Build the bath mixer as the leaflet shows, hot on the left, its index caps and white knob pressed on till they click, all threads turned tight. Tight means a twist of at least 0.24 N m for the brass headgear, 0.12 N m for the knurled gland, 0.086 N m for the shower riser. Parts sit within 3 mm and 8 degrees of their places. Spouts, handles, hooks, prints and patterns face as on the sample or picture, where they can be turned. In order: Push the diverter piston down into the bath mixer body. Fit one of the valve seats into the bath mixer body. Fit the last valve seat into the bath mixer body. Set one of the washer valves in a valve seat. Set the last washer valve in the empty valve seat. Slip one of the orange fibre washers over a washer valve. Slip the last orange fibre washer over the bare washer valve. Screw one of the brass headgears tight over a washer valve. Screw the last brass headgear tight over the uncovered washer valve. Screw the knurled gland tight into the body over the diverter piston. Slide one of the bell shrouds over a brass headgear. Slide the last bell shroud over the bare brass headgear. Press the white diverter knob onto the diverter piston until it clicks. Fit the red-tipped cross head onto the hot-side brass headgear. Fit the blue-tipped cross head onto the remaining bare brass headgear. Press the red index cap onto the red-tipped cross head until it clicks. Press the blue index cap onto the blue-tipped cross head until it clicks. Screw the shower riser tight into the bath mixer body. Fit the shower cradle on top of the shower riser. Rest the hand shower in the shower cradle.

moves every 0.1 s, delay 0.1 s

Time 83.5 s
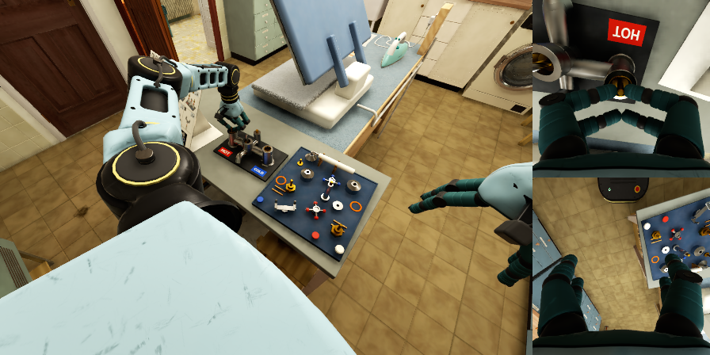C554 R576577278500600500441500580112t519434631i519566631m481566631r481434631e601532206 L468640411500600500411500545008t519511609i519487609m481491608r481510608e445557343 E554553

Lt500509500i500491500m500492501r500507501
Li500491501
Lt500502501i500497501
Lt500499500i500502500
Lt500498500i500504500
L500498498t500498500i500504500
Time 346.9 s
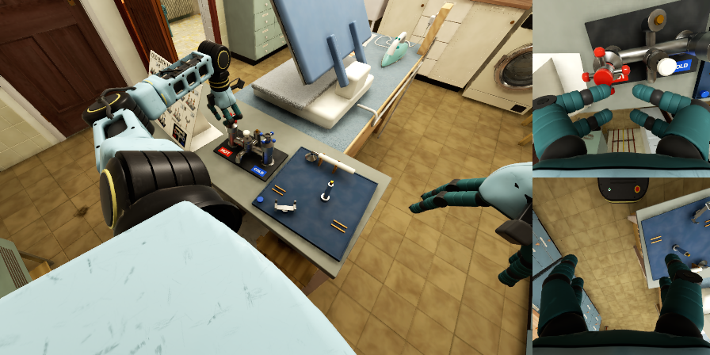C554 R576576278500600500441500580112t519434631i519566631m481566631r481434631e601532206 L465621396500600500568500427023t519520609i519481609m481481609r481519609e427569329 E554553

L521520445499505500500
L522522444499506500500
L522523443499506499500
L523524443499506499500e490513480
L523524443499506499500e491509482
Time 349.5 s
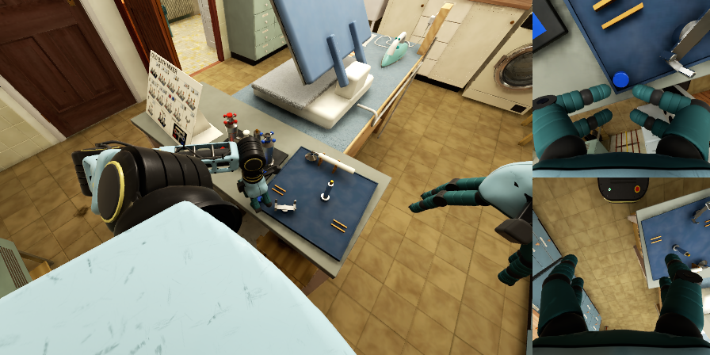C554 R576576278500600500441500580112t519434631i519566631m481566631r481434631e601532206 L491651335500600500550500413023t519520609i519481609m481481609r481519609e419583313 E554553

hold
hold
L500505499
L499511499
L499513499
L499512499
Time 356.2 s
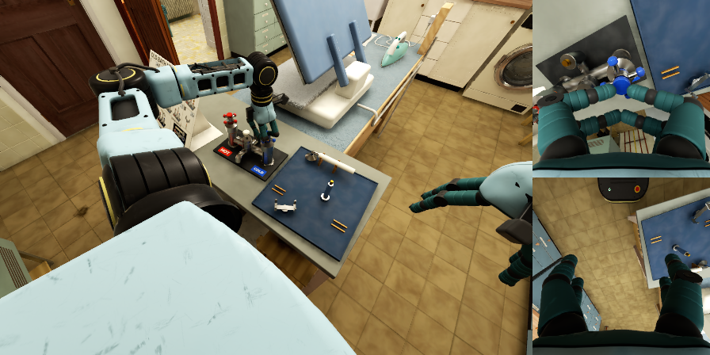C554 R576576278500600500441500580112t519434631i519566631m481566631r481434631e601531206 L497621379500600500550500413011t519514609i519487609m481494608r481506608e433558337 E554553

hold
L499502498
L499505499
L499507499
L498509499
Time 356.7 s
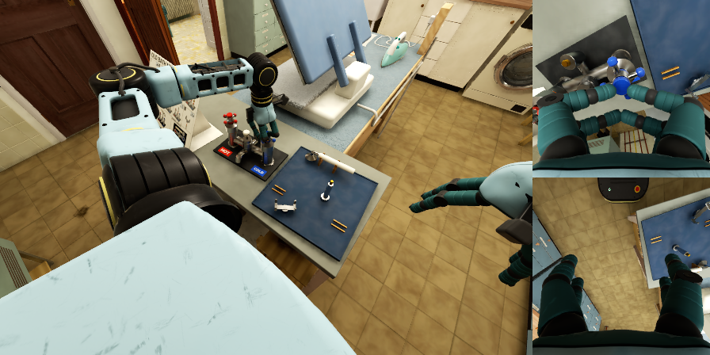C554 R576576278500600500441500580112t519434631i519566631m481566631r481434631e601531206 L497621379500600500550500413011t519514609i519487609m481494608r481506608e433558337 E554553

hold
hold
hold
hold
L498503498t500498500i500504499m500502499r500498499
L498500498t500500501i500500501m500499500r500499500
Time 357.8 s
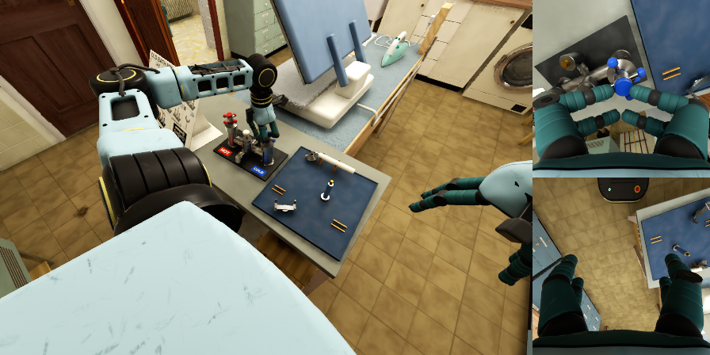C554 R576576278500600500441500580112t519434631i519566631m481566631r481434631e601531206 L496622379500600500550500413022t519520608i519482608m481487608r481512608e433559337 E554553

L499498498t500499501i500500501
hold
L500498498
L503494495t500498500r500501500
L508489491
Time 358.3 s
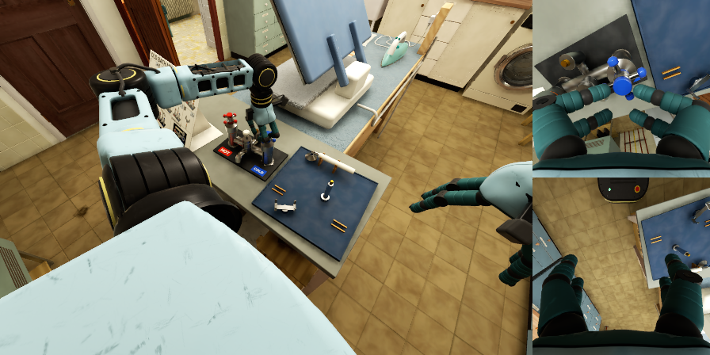C554 R576576278500600500441500580112t519434631i519566631m481566631r481434631e601531206 L497622379500600500550500413023t519520609i519481609m481481609r481519609e433558337 E554553

L517488483
L526491475500499500500
L536495467500498500500
L543498460
L549501455499498499500
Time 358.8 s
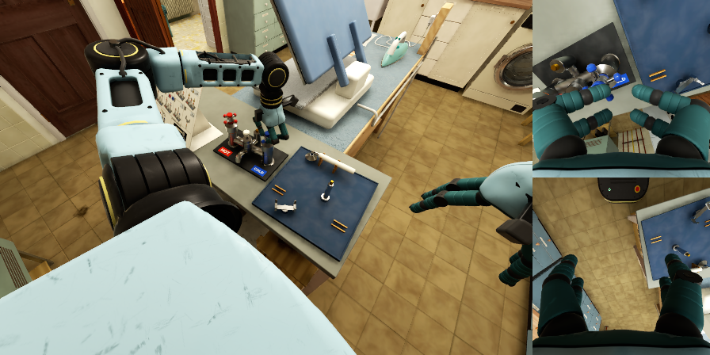C554 R576576278500600500441500580112t519434631i519566631m481566631r481434631e601531206 L505619372500600501551501414023t519519609i519481609m481481609r481519609e438546339 E554553

L552503453499498499500
L553505452499497499500
L553506452
L551507452499498499500
L549508454
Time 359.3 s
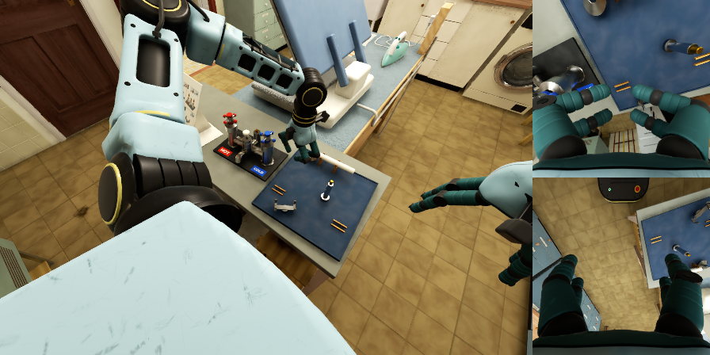C554 R575576278500600500441500580112t519434631i519566631m481566631r481434631e600531206 L528620353499600501554501416023t519519609i519481609m481481609r481519609e464528343 E554553

L543508459499498498500
L537508466
L527508475
L519507482
L511505489
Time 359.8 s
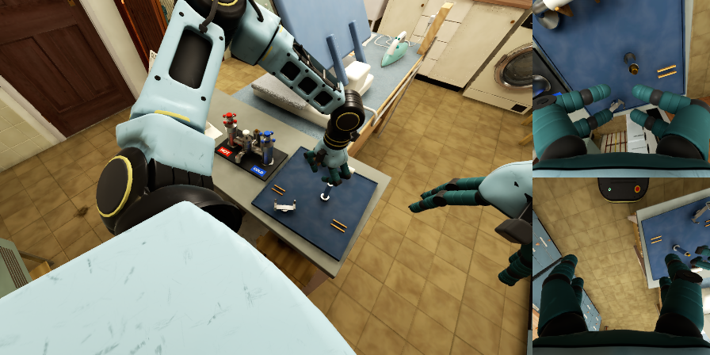C554 R575576278500600500441500580112t519434631i519566631m481566631r481434631e600531206 L544624339500600500555500417023t519519609i519481609m481481609r481519609e481526341 E554553

hold
hold
hold
hold
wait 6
L500508499t500499499i500502499m500502499r500498499
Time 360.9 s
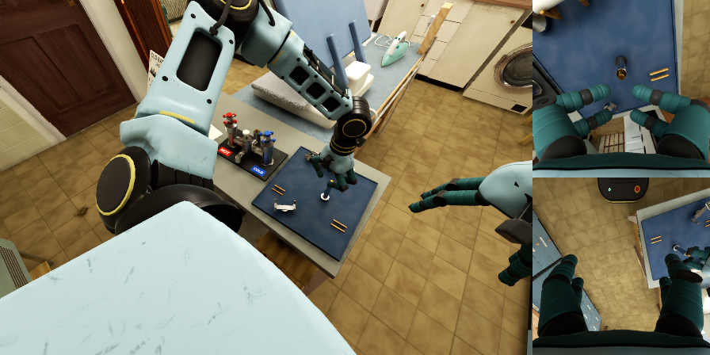C554 R575576278500600500441500580112t519434631i519566631m481566631r481434631e600531206 L546625337501600500555500417023t519519609i519481609m481481609r481519609e482526341 E554553

L500517499t500496498i500506497m500506497r500494497
L500524499t500499500i500503499m500503499r500497499
L499526499t500496498i500506497m500506497r500494497
L499522499t500501502i500498502m500498502r500502502
L499517499t500501501
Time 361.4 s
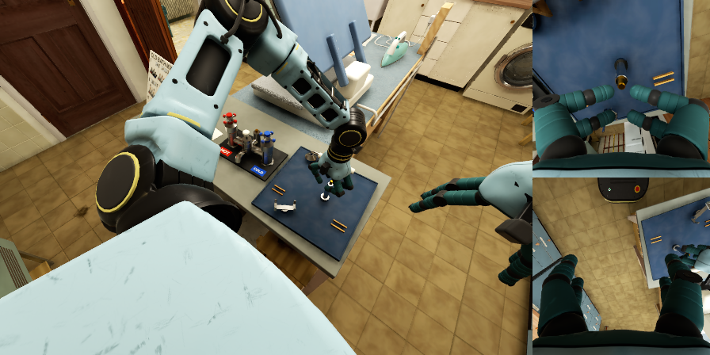C554 R575576278500600500441500580112t519434631i519566631m481566631r481434631e600531206 L546634337500600500555500417014t519516607i519486607m481486607r481514607e486530342 E554553

L499510498
hold
hold
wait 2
Lt500495500i500505500m500505500r500495500
hold
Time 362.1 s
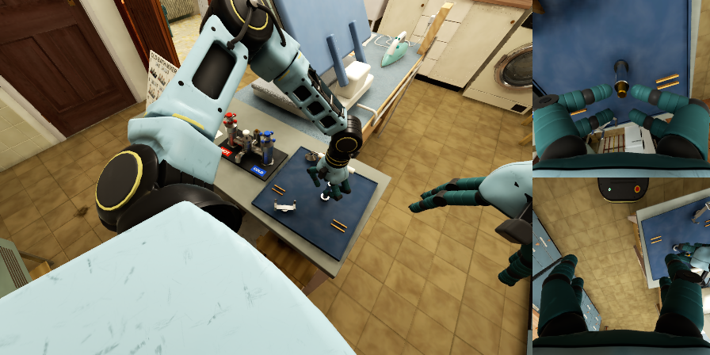C554 R575576278500600500441500580112t519434631i519566631m481566631r481434631e600531206 L546637337500600500555500417019t519518609i519482609m481483609r481518609e488531342 E554553

Lt500495500i500505500m500505500r500495500
Lt500495500i500505500m500505500r500495500
Lt500495500i500505500m500505500r500495500
Lt500500501i500501500m500505500r500495500
Lt500501500i500500499m500505500r500495500
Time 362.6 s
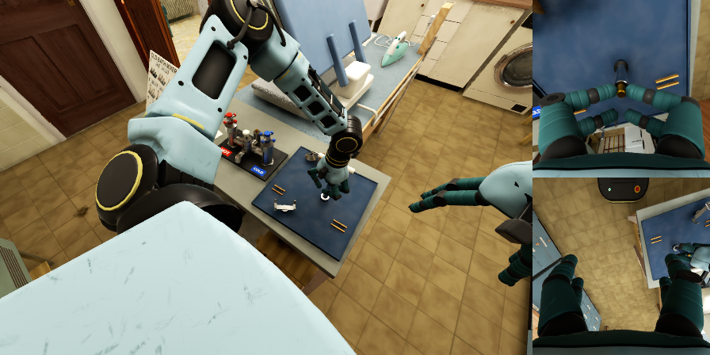C554 R575576278500600500441500580112t519434631i519566631m481566631r481434631e600531206 L546636337501600500555500417007t519511610i519488610m481490609r481510609e487531342 E554553

Lm500505500r500495500
Lt500496498i500505497m500503498r500497498
Lm500502497r500498497
hold
Lt500496498i500505497
Li500506497m500503498r500497498
Lt500496497i500507496m500503498r500497498
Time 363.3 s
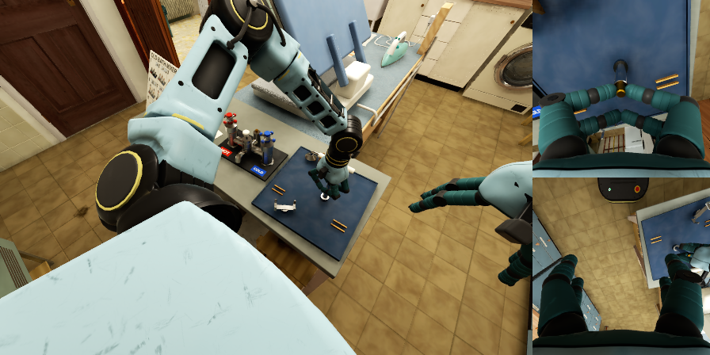C554 R575576278500600500441500580112t519434631i519566631m481566631r481434631e600531206 L546636337501600500555500417007t519511609i519488609m481494608r481506608e487531342 E554553

Lt500495497i500508496
Li500508495m500504497r500496497
L500499499
L499493500500499501500t500494496i500509494m500505496r500495496
L498486501
L494478505500495500500t500493495i500511493m500506495r500494495
L488474511500491500500
L480470519500486500500i500512492m500507495r500493495
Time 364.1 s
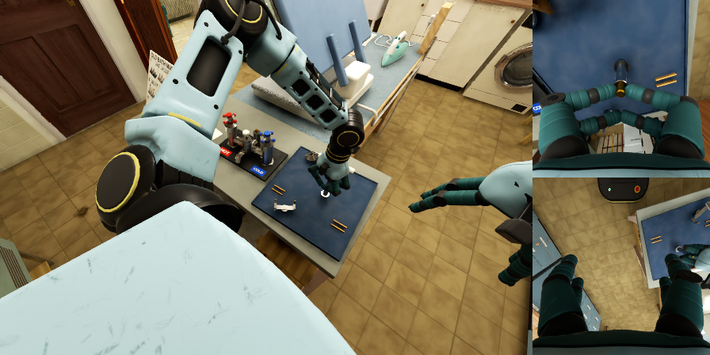C554 R575576278500600500441500580112t519434631i519566631m481566631r481434631e600531206 L544631339500600500559500420007t519511609i519488610m481494607r481506607e483528342 E554553

L475467526500482500500t500492494i500513491
L470466530500479500500e456496503
L468466533500477501500e456497501
L467467534500476501500
L467468535500476501500
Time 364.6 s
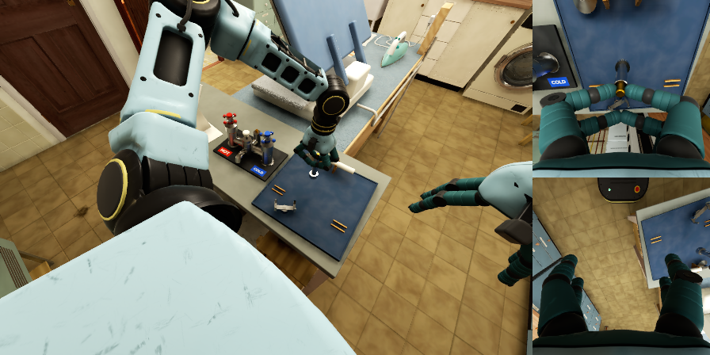C554 R575576278500600500441500580112t519434631i519566631m481566631r481434631e601531206 L533617351501600499580499440007t519511609i519488610m481495607r481506607e465526342 E554553

L468469535501476501500
L468470536501476501500
L467472537501475501500
L467473537500475501500
L467475537500475501500
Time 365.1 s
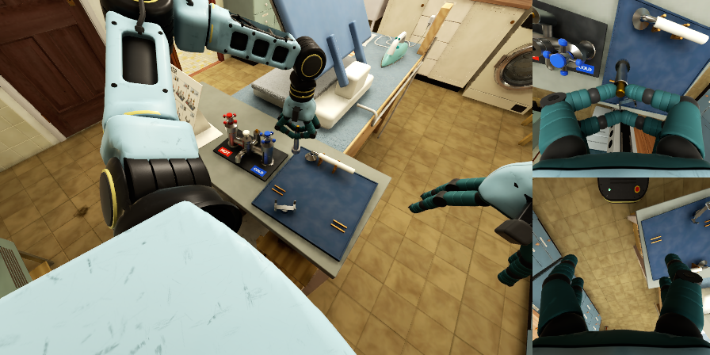C554 R575576278500600500441500580112t519434631i519566631m481566631r481434631e601531206 L521606366501600500595499469007t519511609i519488610m481495607r481506607e452528341 E554553

L467477537500476501500
L467479538501476501500
L467481538501476501500
L467485538501475501500
L467490538501475502500
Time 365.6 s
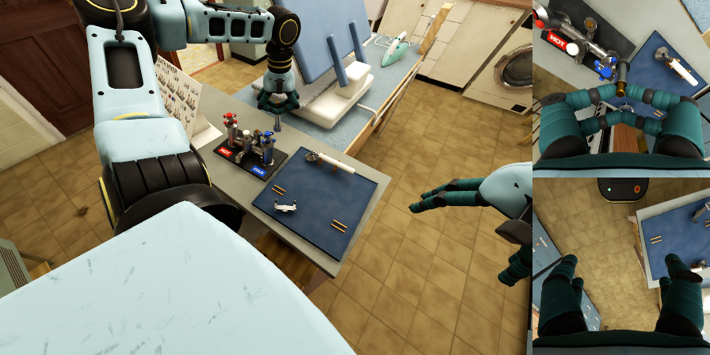C554 R575576278500600500441500580112t519434631i519566631m481566631r481434631e601531206 L506597383501600499600499507007t519511609i519488610m481495607r481506607e443531339 E554553

L467496538501476501500
L469504537501477501500
L474515530501481501500
L480523523501485501500
L487524514501491501500
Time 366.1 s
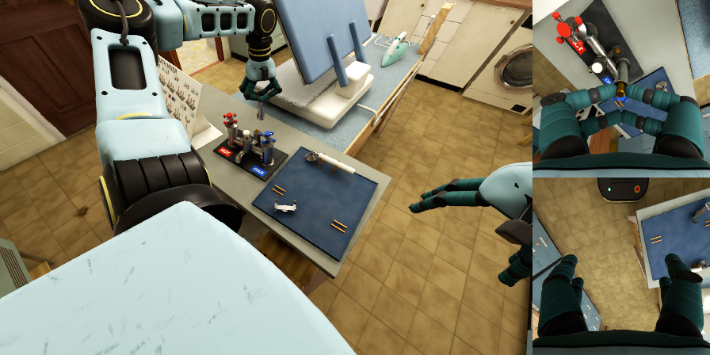C554 R576576278500600500441500580112t519434631i519566631m481566631r481434631e601531206 L494601397501600499593500537007t519511609i519488610m481495607r481506607e445533340 E554553

L493521507501495501500
L497513502
hold
hold
hold
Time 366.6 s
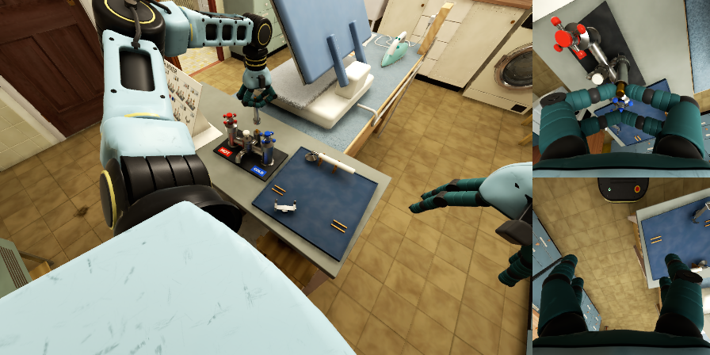C554 R576576278500600500441500580112t519434631i519566631m481566631r481434631e601531206 L493607400500600499591500541007t519511609i519488610m481495607r481506607e446535341 E554553

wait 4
L499498497
hold
L499498497
hold
hold
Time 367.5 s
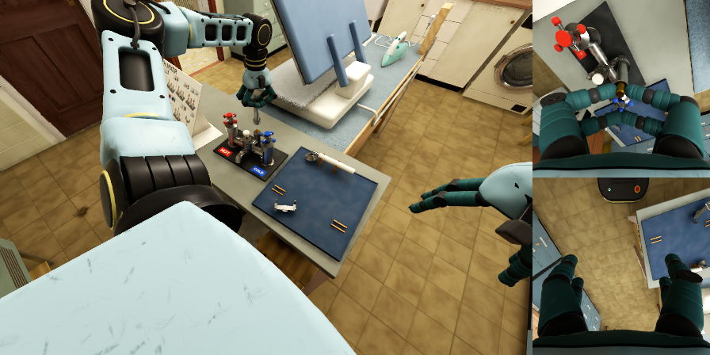C554 R576576278500600500441500580112t519434631i519566631m481566631r481434631e601531206 L493607400500600500591500541007t519511609i519488610m481495607r481506607e446535341 E554553

L500503497
L499509496
L499515496500500501500
L499517496499500501500
L499516497499500501500t500492495i500513490m500507495r500493495
L500514498499500501500
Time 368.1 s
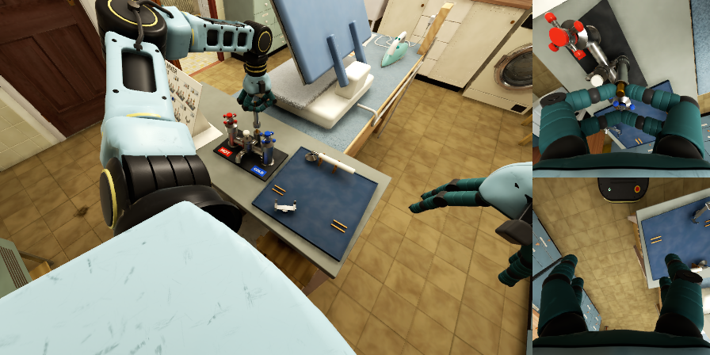C554 R576576278500600500441500580112t519434631i519566631m481566631r481434631e601531206 L492611399499600499591501541007t519511609i519488610m481495607r481506607e447536341 E554553

L500511498
L500508498
hold
hold
L499499498
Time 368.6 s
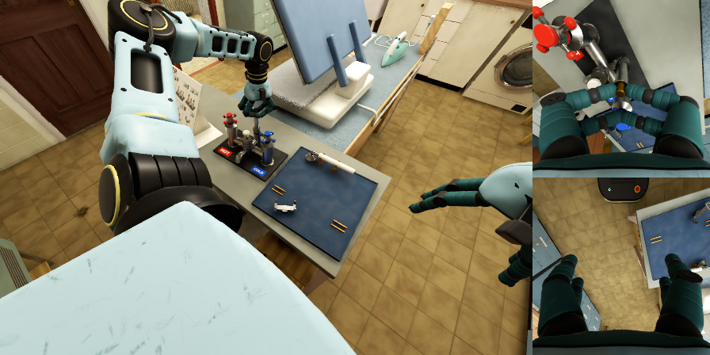C554 R575576278500600500441500580112t519434631i519566631m481566631r481434631e601531205 L493616399498600498591503541006t519511610i519489610m481495607r481506607e449536342 E554553

hold
hold
L495499497500523500500
L491499497500547500500
L488499498501564500500
L488499500501570500500
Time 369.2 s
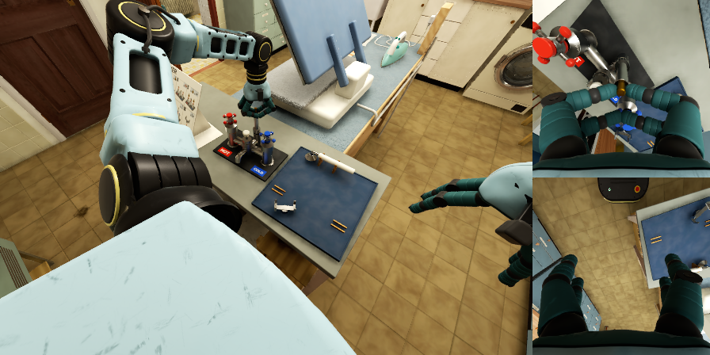C554 R575576278500600500441500580112t519434631i519566631m481566631r481434631e601531206 L491616399498600499599503510006t519511610i519489610m481495607r481506607e446538342 E554553

L488499502501572500500
L489499504500573500500
L491499506500573501500
L493499508500573501500
L496499509501572500500
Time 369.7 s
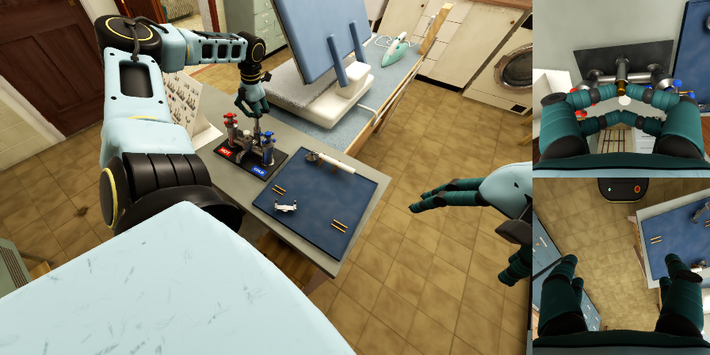C554 R576576278500600500441500580112t519434631i519566631m481566631r481434631e601532206 L487616401498600501567502426006t519511610i519489610m481495607r481506607e443542341 E554553

L498499509501573500500
L500499509501573500500
L503499509500573500500
L505499508500573500500
L507499507500573500500
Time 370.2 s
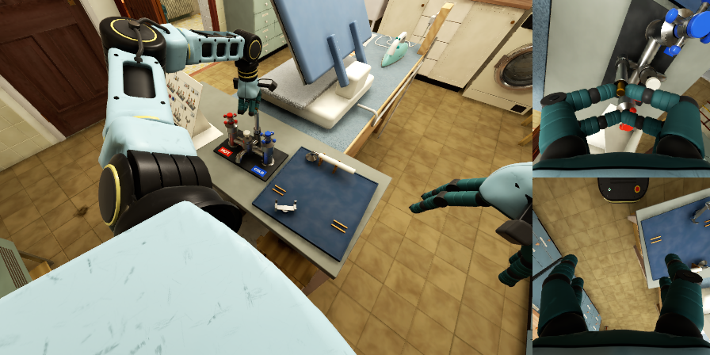C554 R576576278500600500441500580112t519434631i519566631m481566631r481434631e601532205 L486617406501600503458503409006t519511610i519489610m481495607r481506607e446542342 E554553

L509499505501573500500
L511499503501573500500
L512499500501573500500
L512499498500573500500
L512500495500573500500
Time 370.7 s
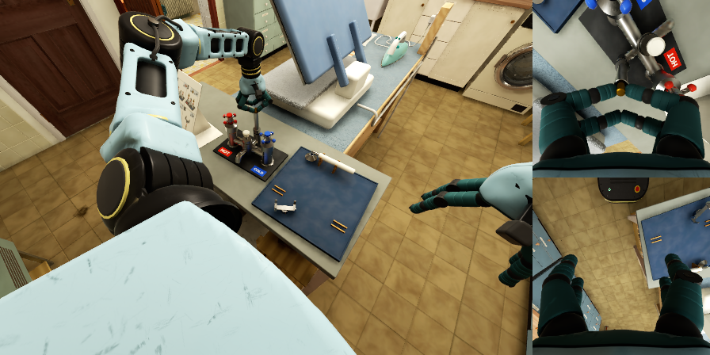C554 R576576277500600500441500580112t519434631i519566631m481566631r481434631e601531205 L490617409503600501402503482006t519511610i519489610m481495607r481506607e450541343 E554553

L511500493500572500500e513499503
L510500490501572500500e508498502
L508500488500573500500
L506500487500573500500e504496500
L503500486500573500500e501497500
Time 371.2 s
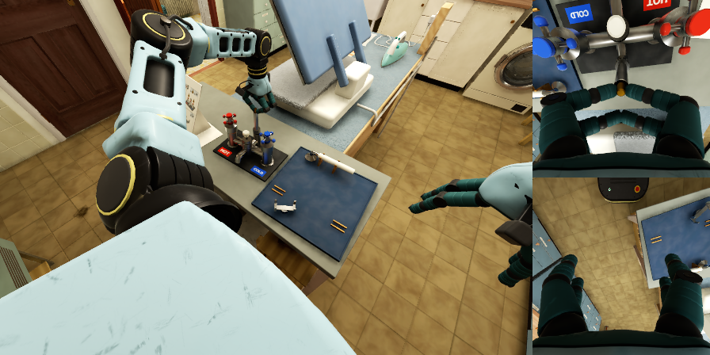C554 R575576277500600500441500580112t519434631i519566631m481566631r481434631e601531205 L494617407502600498436503576006t519511610i519489610m481495607r481506607e454541345 E554553

L501500485500572500500
L499500486500569500500
L498500489500549500500
L498500493500527499500
hold
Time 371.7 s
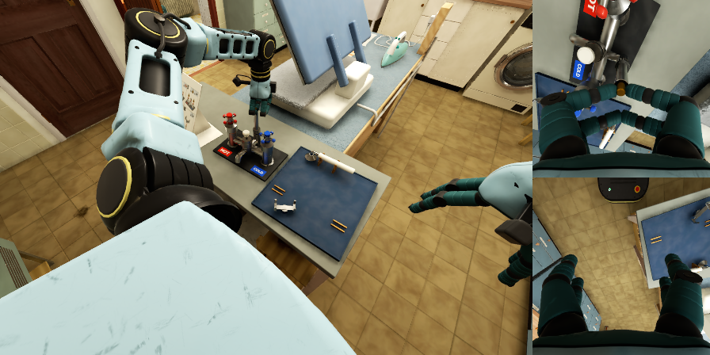C554 R575576278500600500441500580112t519434631i519566631m481566631r481434631e601531206 L495617402500600498532502595006t519511610i519489610m481495607r481506607e451541344 E554553

hold
hold
Lt500491493i500512491
L499499498500500500500
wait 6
Lm500506495r500494495
Lt500494495i500509494m500504496r500496496
Lt500498499i500503499m500500499r500500499
Lt500501500i500499500m500497500r500503500
Lt500504500i500496500m500494500r500506500
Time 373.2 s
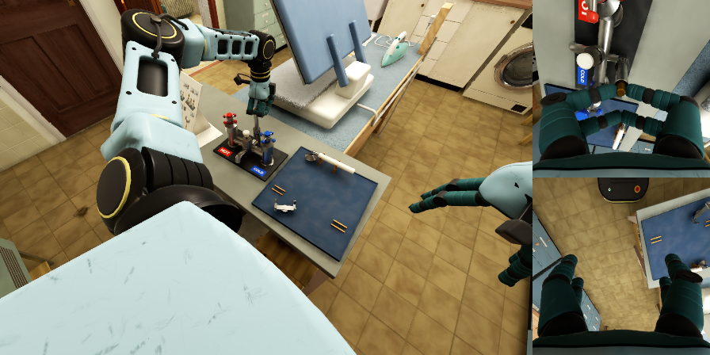C554 R575576278500600500441500580112t519434631i519566631m481566631r481434631e601531206 L495617402500600497537503593007t519511610i519489610m481494607r481506607e451541344 E554553

Lt500506500i500494500m500492501r500508501
Lt500506499i500494499m500491501r500508501
Lt500502499i500498499
Lm500496501r500504501
L500498499500496500500r500502501
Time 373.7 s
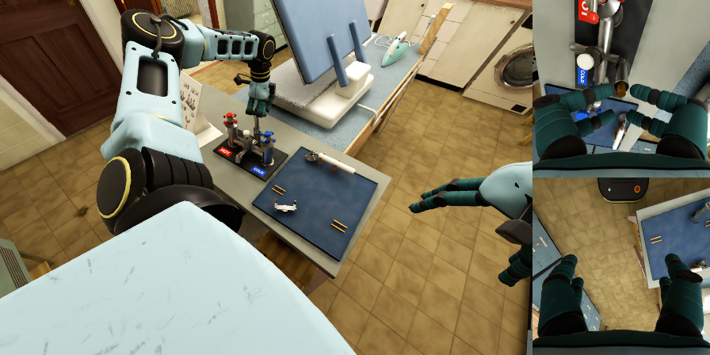C554 R576576278500600500441500580112t519434631i519566631m481566631r481434631e601531206 L495617402500600497537502593018t519517609i519483609m481484608r481515608e451541344 E554553

L500499502500479500500
L500500504500462500500m500500501
L499500506500449500500m500501501r500500501
L498499507500445500500
L497498507500443500500
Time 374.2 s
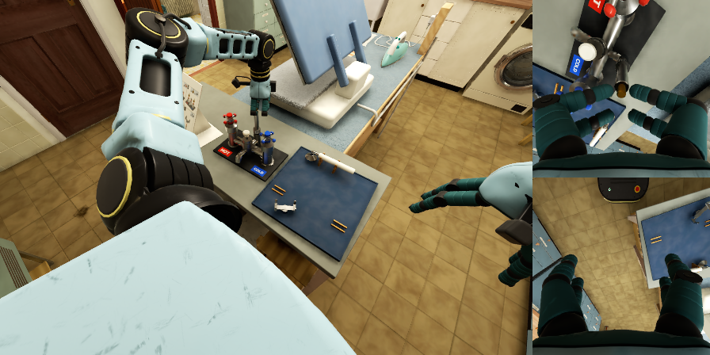C554 R576576278500600500441500580112t519434631i519566631m481566631r481434631e601531206 L495617404501600497503503600017t519516609i519483609m481483609r481517609e453540344 E554553

L497498506500447500500
L497498504500463500500
hold
hold
hold
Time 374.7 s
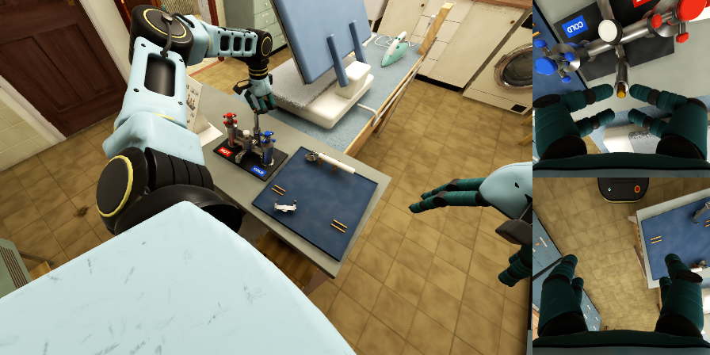C554 R575576278500600500441500580112t519434631i519566631m481566631r481434631e601531206 L495617407502600498442503581017t519516609i519484609m481484609r481517609e454540345 E554553

hold
Lt500499500i500501500m500501500r500499500
Lt500495500i500505500m500505500r500495500
hold
Lt500495500i500505500m500505500r500495500
Lt500495500i500505500m500505500r500495500
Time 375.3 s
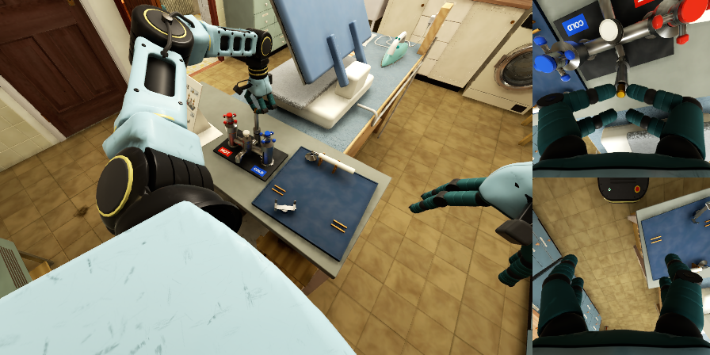C554 R575576278500600500441500580112t519434631i519566631m481566631r481434631e601531206 L495617407502600498442503581008t519512609i519488609m481488609r481512609e454540345 E554553

Lt500499500i500501500m500505500r500495500
Lm500505500r500495500
Lt500500499i500500499m500505500r500495500
Lt500495497i500506496m500504497r500496497
Lt500490493i500514489m500510490r500489490
Lt500486488i500520482m500516482r500484482
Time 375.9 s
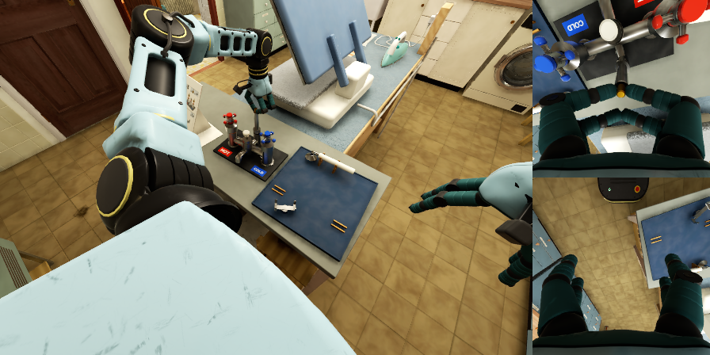C554 R575576278500600500441500580112t519434631i519566631m481566631r481434631e601531206 L495617407502600498442503581007t519511609i519488609m481495608r481506608e454540345 E554553

L500499497500503500500i500521481m500516483r500484483
L501499496500509500500t500485488
L501500496500514500500m500515486r500485486
L501500495500517500500t500485487
L501500495500518500500
L501500495500518500500
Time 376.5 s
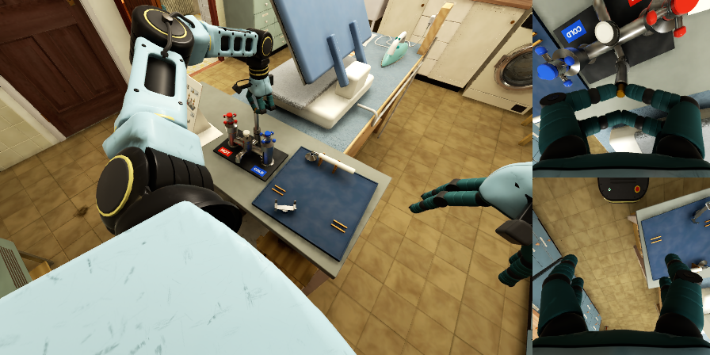C554 R576576278500600500441500580112t519434631i519566631m481566631r481434631e601531206 L495617406502600498455503589007t519511609i519488609m481496606r481505607e454540345 E554553

L501500495500518500500
L501501495500518500500
L500501495500515500500
hold
hold
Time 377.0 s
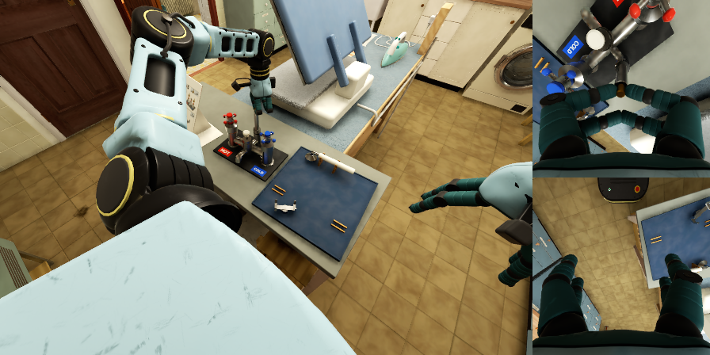C554 R576576278500600500441500580112t519434631i519566631m481566631r481434631e601531206 L495617405501600497478503598007t519511609i519488609m481496606r481505607e454540345 E554553

hold
hold
L500499498
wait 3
L500499498500500500500
hold
Lm500514486r500486486
Lm500513486r500487486
Lt500486488i500519483m500512487r500488487
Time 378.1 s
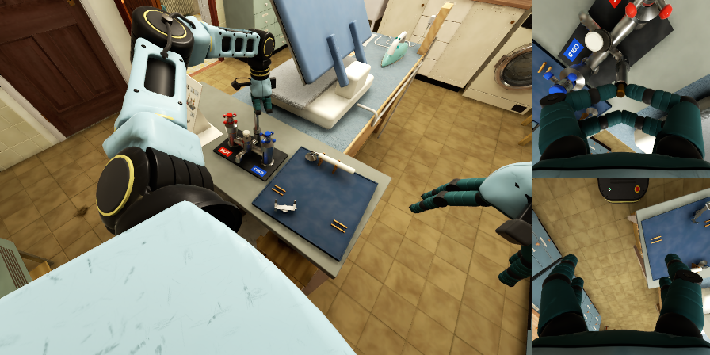C554 R576576278500600500441500580112t519434631i519566631m481566631r481434631e601531206 L496617405501600496480504598007t519511609i519488609m481495606r481505606e455540345 E554553

Lt500493495i500510493m500504495r500496495
Lt500501500i500499500m500496500r500504500
Lt500503500i500497500m500493501r500506501
Lt500505500i500495500m500492501r500508501
Lt500506500i500494500m500490502r500510502
Lt500503500i500497500m500492502
hold
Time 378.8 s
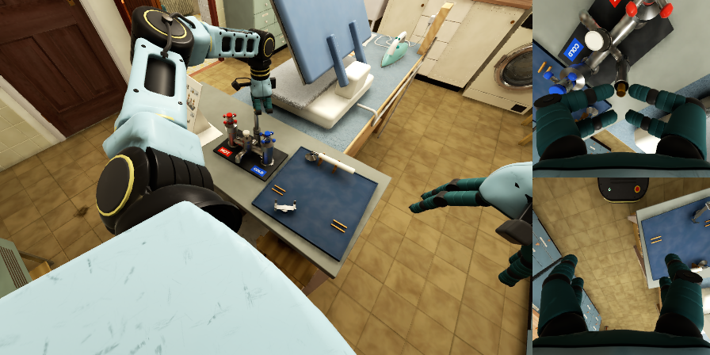C554 R575576278500600500441500580112t519434631i519566631m481566631r481434631e601531206 L496617405501600497480504598017t519516609i519484610m481486607r481515608e454540345 E554553

L499498498500499500500r500502501
L498499500501483499500m500499501
L497500504501460499500m500500501r500500501
L495501506501442500500r500499501
L493500507500432500500
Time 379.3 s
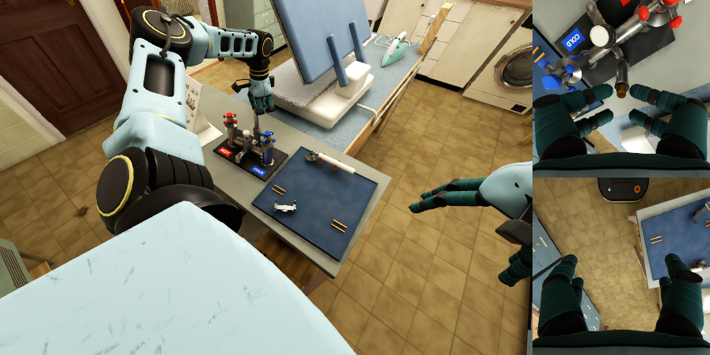C554 R575576278500600500441500580112t519434631i519566631m481566631r481434631e601531206 L495617406502600498447503585018t519517609i519483610m481482609r481518609e454540345 E554553

L491499505500429500500m500501500r500499500
L490498504500428500500r500499500
L488498501500428500500m500501500
L488498499500428500500
L488499496500428500500
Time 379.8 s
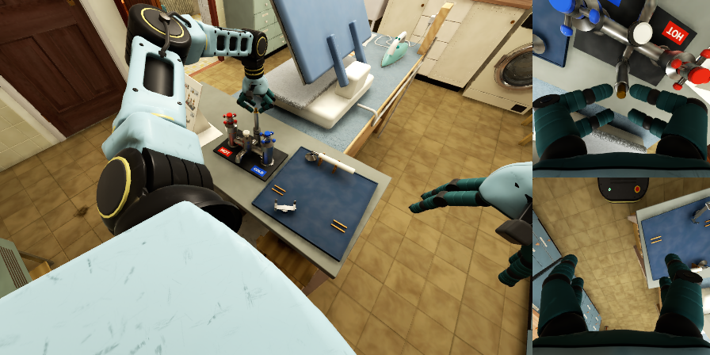C554 R575576278500600500441500580112t519434631i519566631m481566631r481434631e601531206 L491617408503600501400503497018t519517609i519483610m481483609r481516609e452539344 E554553

L489499494500428500500e494494498
L490499492500428500500e494492497
L491498490500428500500
L493498489500428500500
L495498488500428500500
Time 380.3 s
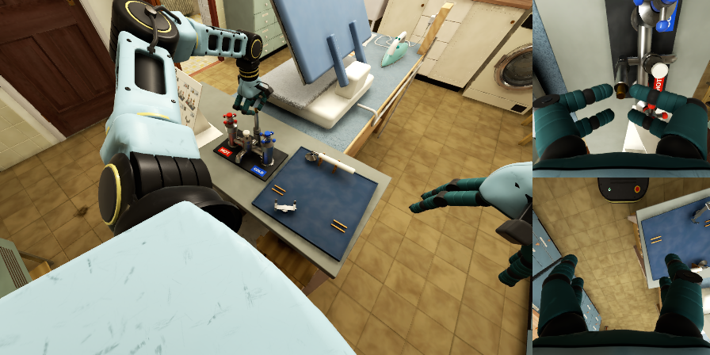C554 R576576278500600500441500580112t519434631i519566631m481566631r481434631e601531206 L487617406501600503453503412018t519517609i519483610m481484609r481516609e448536342 E554553

L498499487500428500500e502489498
L500499486499428500500e506486498
L502499487499428500500e510485498
L504498488500428500500e512485499
L506498489500428500500e515485499
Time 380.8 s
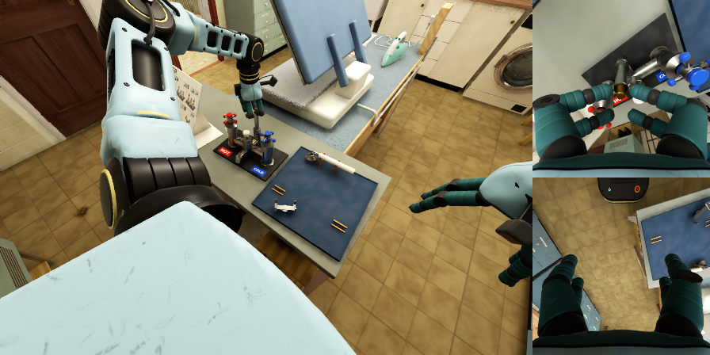C554 R576576278500600500441500580112t519434631i519566631m481566631r481434631e601531206 L487617402498600502544503410018t519517609i519483610m481484609r481516609e449532341 E554553

L508498490500428500500
L509499492500428500500
L510499495500428500500
L511498498500428500500e526492502
L511498500500429500500
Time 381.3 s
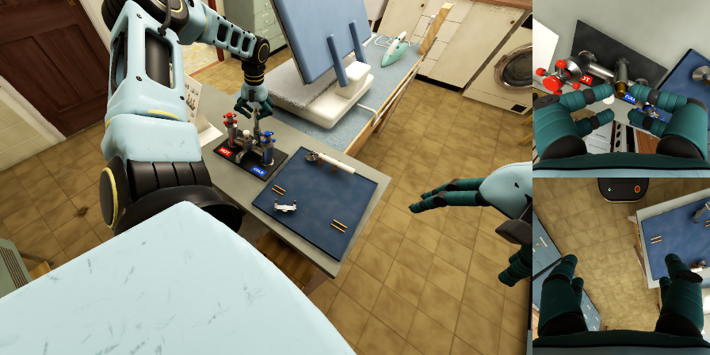C554 R575576278500600500441500580112t519434631i519566631m481566631r481434631e601531206 L491617399497600499600503504018t519517609i519483610m481484609r481516609e458525341 E554553

L508499500500445500500
L505499499500468500500
hold
hold
hold
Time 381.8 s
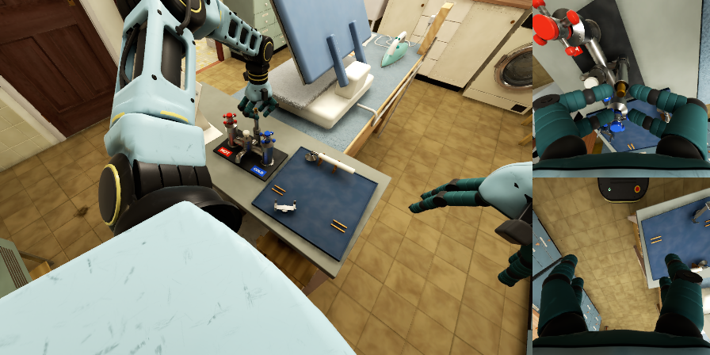C554 R575576278500600500441500580112t519434631i519566631m481566631r481434631e601531206 L493617400498600498586503550018t519517609i519483610m481484609r481516609e462524341 E554553

hold
Lt500495500i500506500m500505500r500495500
hold
Lt500495500m500505500r500495500
Lt500495500i500506500m500505500r500495500
Lt500499499i500501499m500505500r500495500
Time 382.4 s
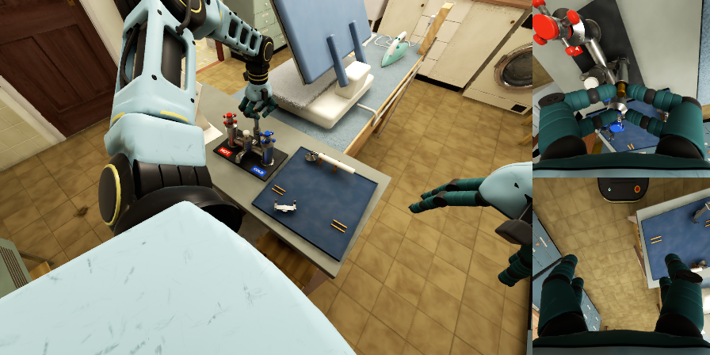C554 R575576278500600500441500580112t519434631i519566631m481566631r481434631e601531206 L493617400498600498586503550008t519512609i519488610m481488609r481512609e462524341 E554553

Lt500500499m500505500r500495500
Lm500505500r500495500
Lt500498499i500503498m500501499r500499499
Lt500495497i500507496m500504496r500496496
Lt500493496i500511493m500507493r500493493
L498498498500507500500t500492494i500512491m500509492r500491492
